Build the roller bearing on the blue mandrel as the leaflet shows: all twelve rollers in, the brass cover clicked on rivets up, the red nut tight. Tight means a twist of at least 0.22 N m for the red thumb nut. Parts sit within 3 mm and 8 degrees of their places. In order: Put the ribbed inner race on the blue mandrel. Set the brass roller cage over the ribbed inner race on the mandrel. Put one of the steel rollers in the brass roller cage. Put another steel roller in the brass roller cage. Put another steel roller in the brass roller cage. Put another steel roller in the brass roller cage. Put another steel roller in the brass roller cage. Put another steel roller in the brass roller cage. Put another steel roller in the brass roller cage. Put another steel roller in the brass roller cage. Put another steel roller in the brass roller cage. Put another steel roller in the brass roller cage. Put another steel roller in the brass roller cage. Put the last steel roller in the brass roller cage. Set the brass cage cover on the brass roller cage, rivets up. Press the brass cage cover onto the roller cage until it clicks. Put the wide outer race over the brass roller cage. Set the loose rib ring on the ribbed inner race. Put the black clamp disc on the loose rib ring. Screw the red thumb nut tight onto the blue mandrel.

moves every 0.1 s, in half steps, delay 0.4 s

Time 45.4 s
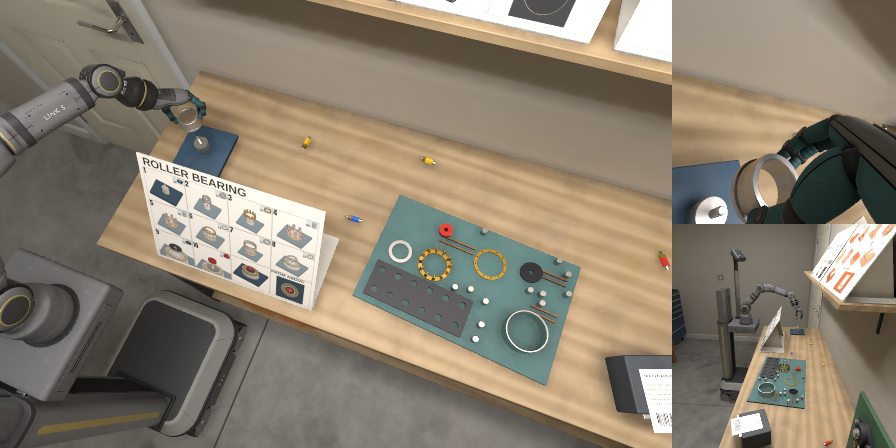C569 R401709401500600501594500535045t513509605i518566605m504567605e334651324

R490550498t502522496m500492499
R490558498
R489560496
R489554499
R492538499
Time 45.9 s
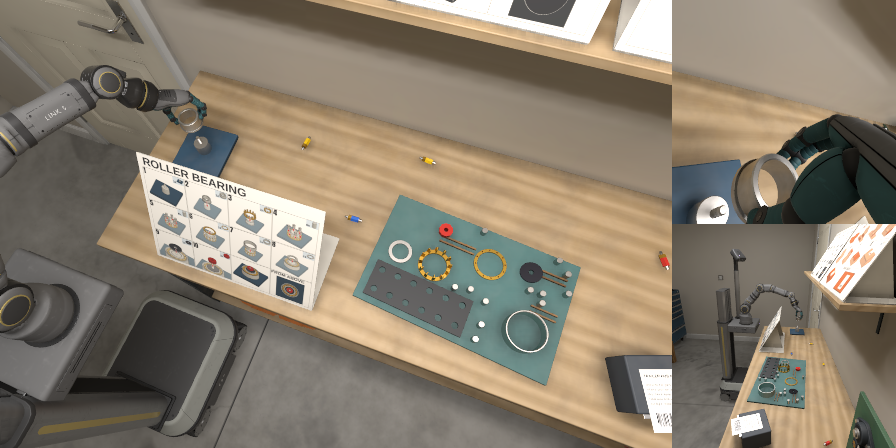C569 R400711401500600501594500535045t513509605i518566605m504567605e333651325

hold
hold
hold
hold
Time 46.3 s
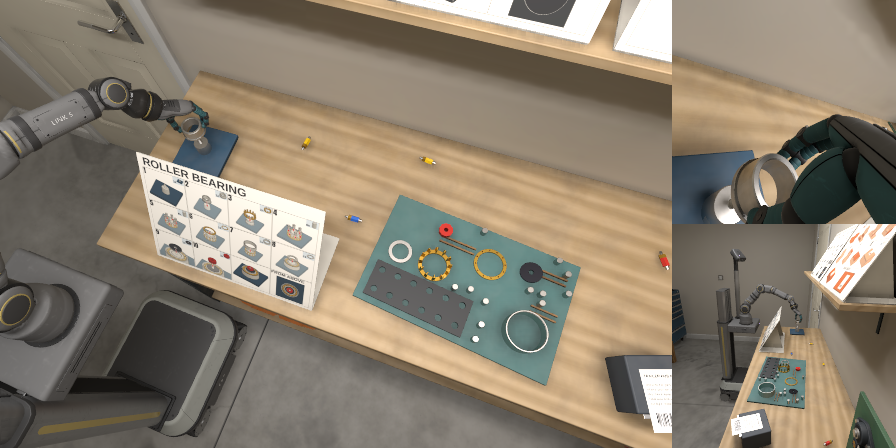C569 R399720401500600501594500535045t513509604i518567605m504567606e333652326

R502520499499500498500
R503540500497500497500
R503554500
R501554502
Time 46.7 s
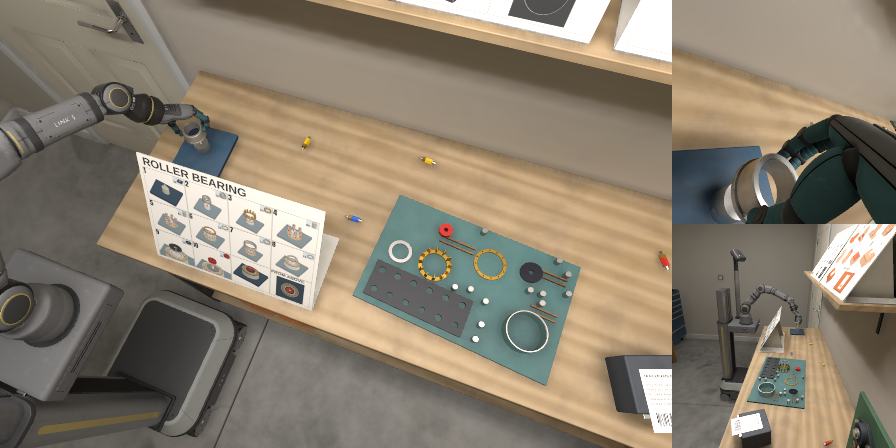C569 R398722401500600501594500535045t513509604i518567605m504567606e332652326

R500546500499500498500
R500540497
R502536499
R502536499
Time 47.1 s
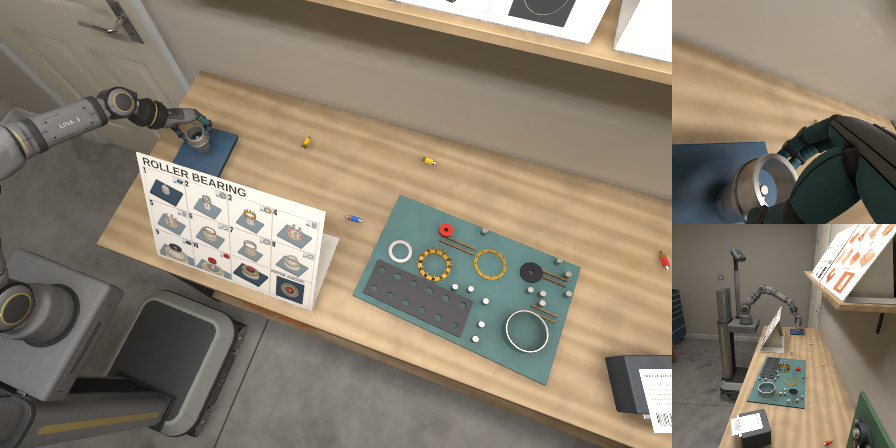C569 R399728401501600499594499535045t513509604i518567605m504567606e332654329

R500536500
R500534500
R500524500
hold
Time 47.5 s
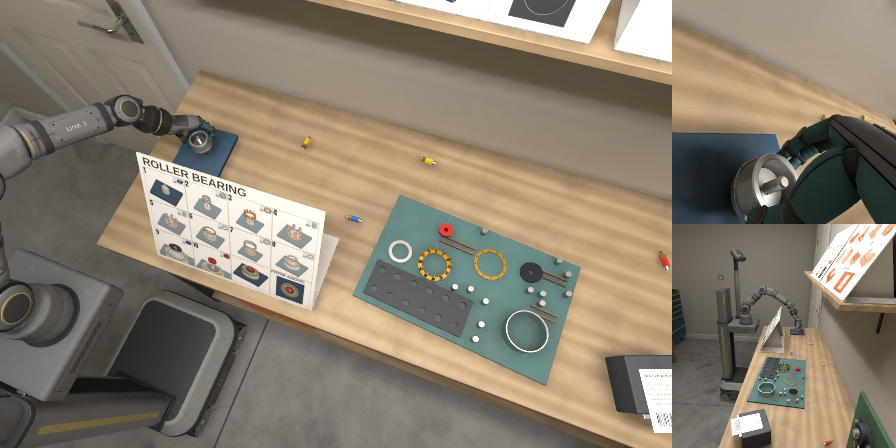C569 R399735400502600499594499535045t513509604i518566605m504567606e332656331

hold
hold
Rt501517498i499489498m500494499
Rt500506500i500496500m500498500
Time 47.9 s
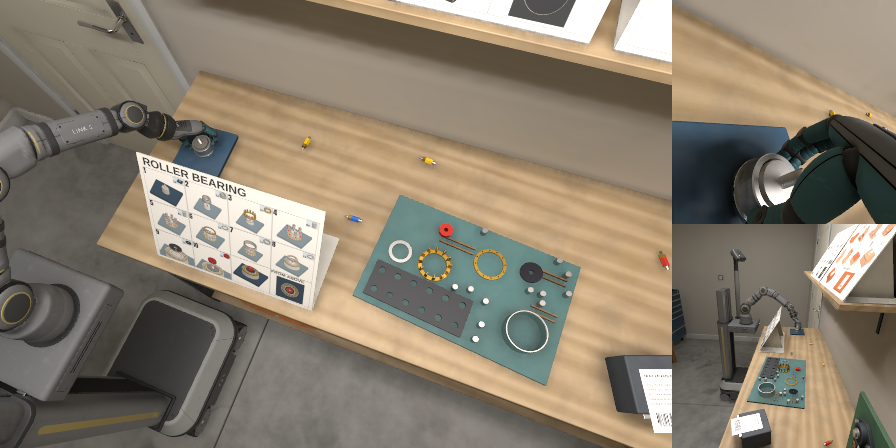C569 R399739401502600499594499535045t513509604i518566605m504567606e332658332

Rt500499500i500501500m500501500
R502494499t500499500i500501500m500501500
R500472500t500499500i500502500m500502500
R502444499t500498500i500502500m500502500
R506404498t500495500i500506500m500506500
R514378491t500491500i500511500m500511500
R536372477t500487500i500515500m500515500
R560386460t500487498i500514498m500516499
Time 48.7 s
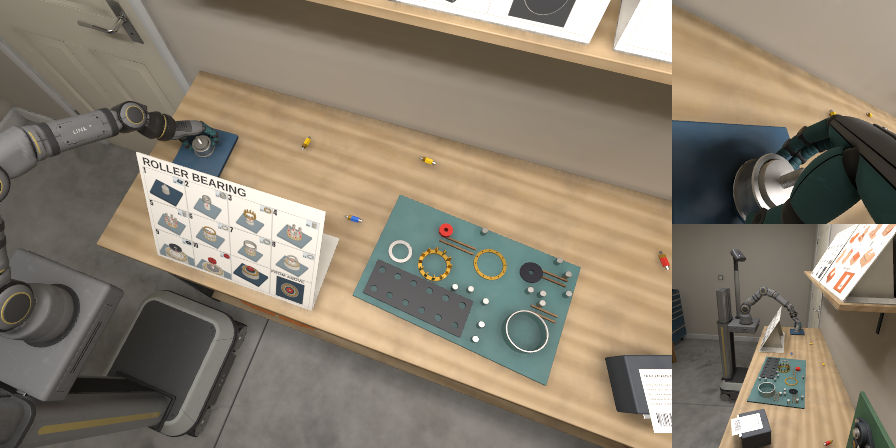C569 R399737401502600499594499535050t513506604i518569606m503569606e332657331

R572418452i500509498
R569450455t500496499
R548474467
hold
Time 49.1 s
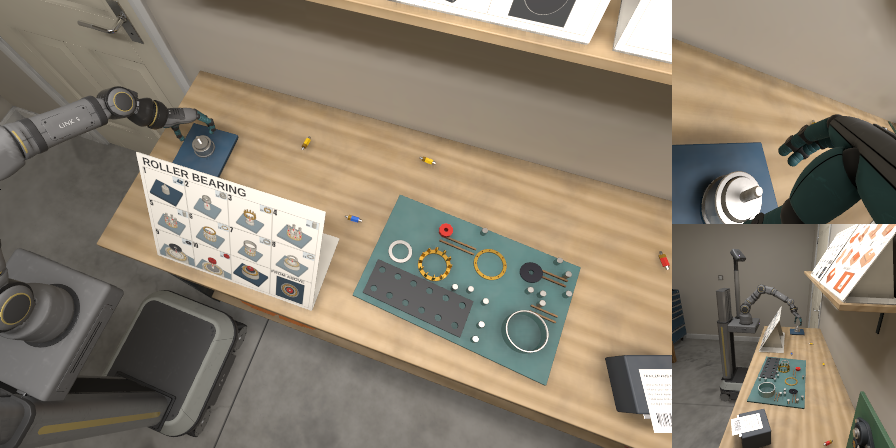C569 R401721399502600499594498535075t513495604i518583606m503582606e333652325

hold
hold
R503500500
hold
